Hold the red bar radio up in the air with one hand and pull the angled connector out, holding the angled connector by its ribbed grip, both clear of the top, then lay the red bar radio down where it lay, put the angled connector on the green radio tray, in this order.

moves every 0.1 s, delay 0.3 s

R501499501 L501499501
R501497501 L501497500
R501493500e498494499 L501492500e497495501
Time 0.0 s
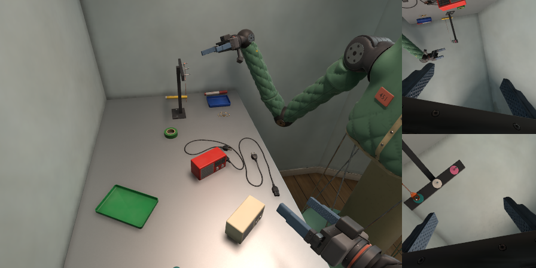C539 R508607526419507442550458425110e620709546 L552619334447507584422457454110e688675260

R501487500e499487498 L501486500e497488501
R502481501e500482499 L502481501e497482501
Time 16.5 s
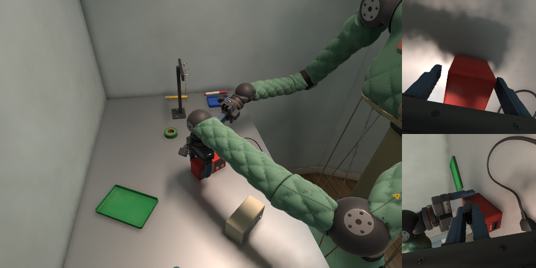C539 R512661455436539434519591536012e647660566 L499678416500600500441500581088e584621322

R469498473509497499500 L512470490508485502500
R463498469511496498500 L513474490509485502500
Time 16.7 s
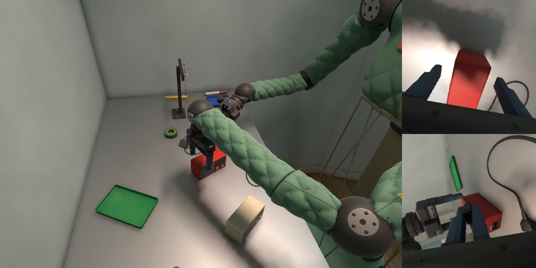C539 R511661454436540434520591537012e645660565 L500667416499600502438498579088e583618319

R462498468512496498500e438499469 L513474491509485502500
R462497468511496499500e441498465 L512474490508485502500
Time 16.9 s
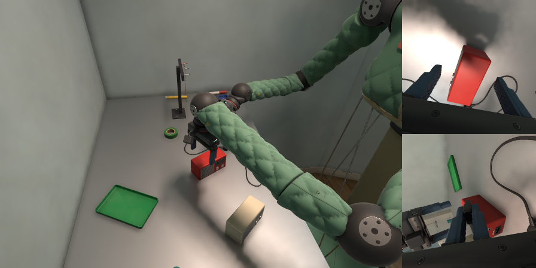C539 R505661448438545436519588543012e632661560 L503658413496600509428491569088e587619312

R463497467511496499500e442495463 L513474491509485502500
R464497465511496498500e444492461 L513473491509484502500
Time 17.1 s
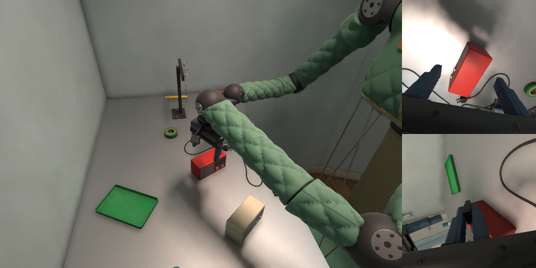C539 R498661443440550437519585549012e626661557 L504653412494599513423487562088e589620310

R465498465510496498500e447490459 L513473490508484502500
R465499464509496499500e450489457 L512474490508485502500
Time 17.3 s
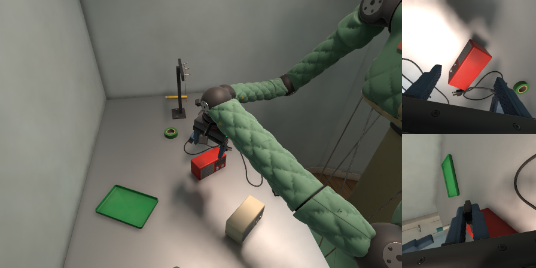C539 R489661436443556440519580556012e614661550 L507648410491598519416482552088e593621306

R466501463509497499500e454489456 L512475490509485502500
R467501462509497499500e456487453 L512474490509485502500
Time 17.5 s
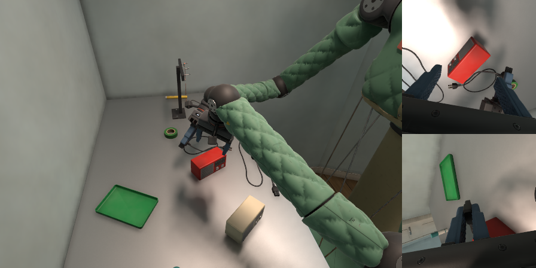C539 R481661429445561443518575563012e602659542 L509642408486596524411478540088e597623303

R468500461508497499500e459485451 L512473490509485502500
R469500461507498499500e463483451 L512474490508486502500
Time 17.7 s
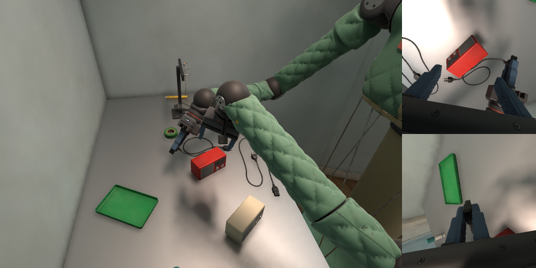C539 R473661421448566445517570569012e592657534 L512637406482594528407474528088e600625300

R469501460507498499500e464482449 L511477491507487502500
R470502460507497500500e466480449 L508482494505490501500
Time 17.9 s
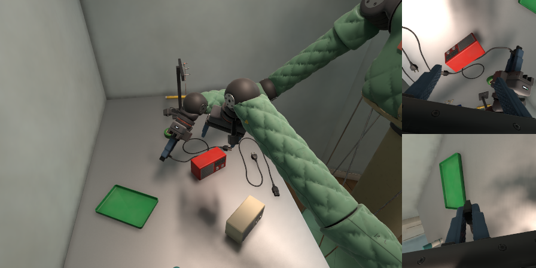C539 R465662412450570449515565574012e582654524 L514631403477592532405471515088e604626297

R470502460506497500500e468477447 L506489496504494500500
R471502463506498499500e471475447 L503494498502497500500
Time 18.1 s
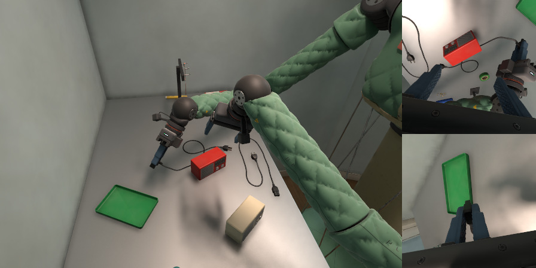C539 R455663402452574452514560579012e571649510 L517625401471589535405469499088e608628294

R473502465506499499500
R480500473504499500500
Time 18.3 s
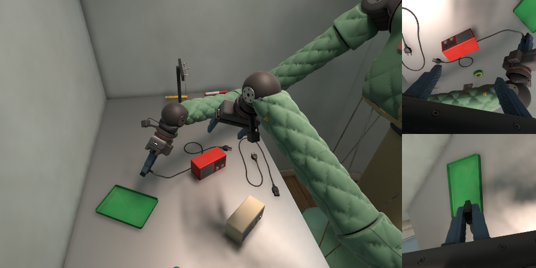C539 R450664395453576455513557581012e567647505 L518622399468588536405469493088e609629294

R489499484503499501500
R496499495
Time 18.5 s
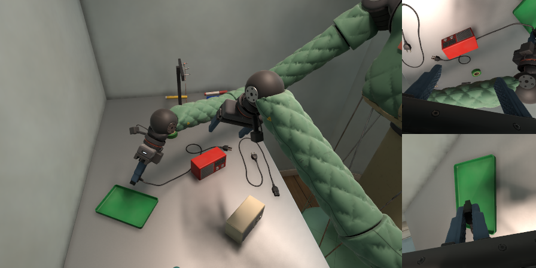C539 R442665385455579458512552585012e558639490 L518621399467587537406469490088e609629293

R500498499500500500500
hold
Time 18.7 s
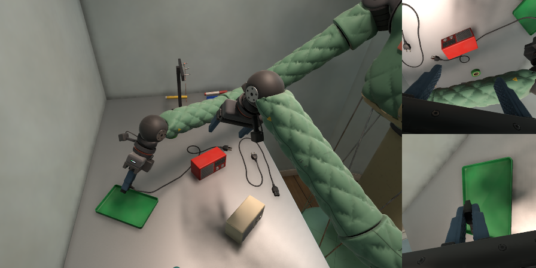C539 R438665380455580460511550586012e557637486 L518621399467587537406469490088e609629293

hold
hold
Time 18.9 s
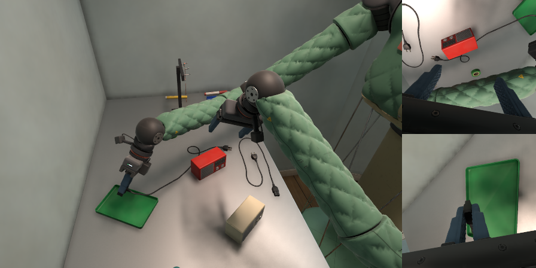C539 R437666378455580461511548587012e556636484 L518621399467587537406469490088e609629293

hold
R501498502 L501499502
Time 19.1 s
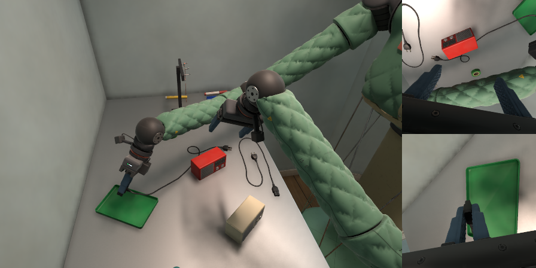C539 R437665378455580461511549587012e555636484 L519621399467587537406469490088e609629293

R501498503 L500499504
hold
hold
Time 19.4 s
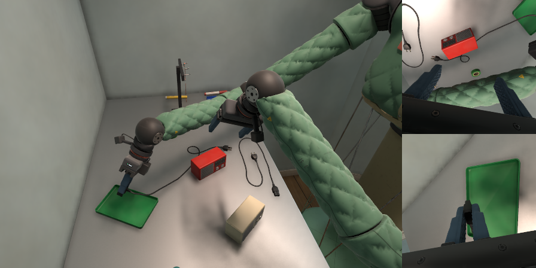C539 R437665378455580461511549587012e555636484 L518621399467587537406469490088e609629293

hold
R501505500
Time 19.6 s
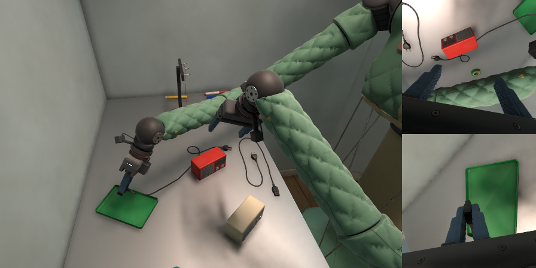C539 R437665379455580461511549587012e555636485 L518621399467587537406469490088e609629294

R500512499
R499523499499500500500e503502485
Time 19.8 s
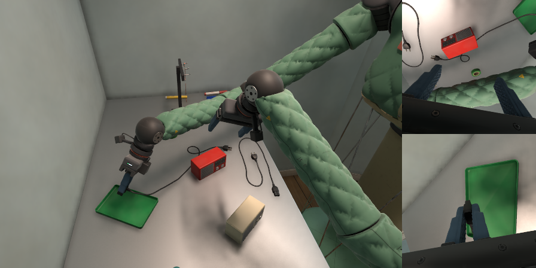C539 R436665379455580461511549587012e555636485 L518621400467587537406469490088e609629294

R499530499e504504483
R500528499e503503485
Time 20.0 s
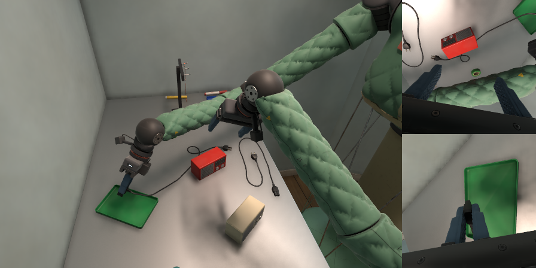C539 R436668378455580461511549587012e556636484 L518621399467587537406469490088e609629294

R501517500e501500488
R501511501
